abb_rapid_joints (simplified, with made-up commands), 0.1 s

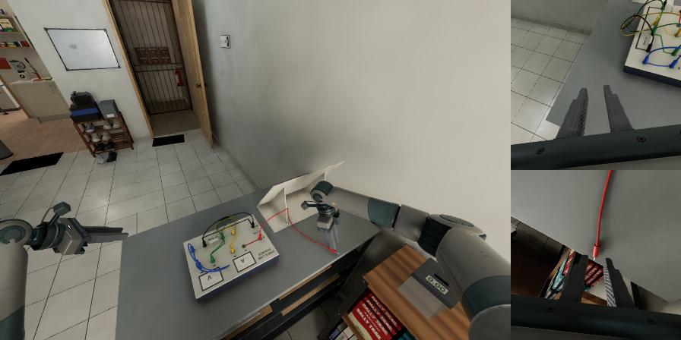R joints 57 44 -75 86 -116 103 -7, 556 -390 56, -26 -29 -92, 75 -66 -1, 28. L joints 13 32 22 110 63 -99 145, 579 425 206, 51 -43 -75, -65 -76 0, 28. Torso joints 845. Base. Camera 143 -8 766, 81 -8 -59, -10 -99 0
T_ROB_R: MoveAbsJ [57.2,43.5,-75.5,86.3,-115.5,102.7,-7.3], v10, fine, tool0;
T_ROB_R: g_MoveTo 27.8;
T_ROB_L: MoveAbsJ [12.8,32.2,21.9,110.2,62.8,-99.3,145.0], v10, fine, tool0;
T_ROB_L: g_MoveTo 28.1;
Set_torso [844.7];
Set_base [0.0,0.0,0.0];

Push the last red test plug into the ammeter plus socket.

T_ROB_R: MoveAbsJ [55.4,42.5,-76.3,83.7,-117.1,99.8,-8.1], v150, fine, tool0;
T_ROB_L: g_MoveTo 28.6;
Set_base [-0.1,0.2,0.0];
